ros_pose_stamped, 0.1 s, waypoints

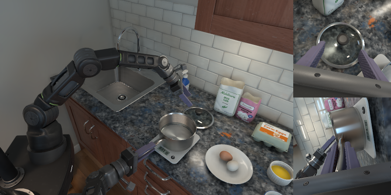R 531 97 1009, 76 65 -9, -8 -4 -100, 15. L 742 378 1045, 61 -7 -79, -12 -99 0, 76. Camera 504 -434 1687, 1 79 -61, 100 -2 -1
right_pose: {position: {x: 0.5309, y: 0.0970, z: 1.0092}, orientation: {x: -0.666, y: 0.314, z: -0.279, w: 0.616}}
right_gripper: {position: 0.0155}
left_pose: {position: {x: 0.7417, y: 0.3776, z: 1.0451}, orientation: {x: 0.944, y: -0.055, z: 0.324, w: 0.017}}
left_gripper: {position: 0.0758}

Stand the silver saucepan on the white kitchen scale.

right_pose: {position: {x: 0.5311, y: 0.0980, z: 1.0103}, orientation: {x: -0.659, y: 0.312, z: -0.283, w: 0.623}}
right_gripper: {position: 0.0002}
left_pose: {position: {x: 0.7443, y: 0.3714, z: 1.0448}, orientation: {x: 0.944, y: -0.057, z: 0.326, w: 0.019}}
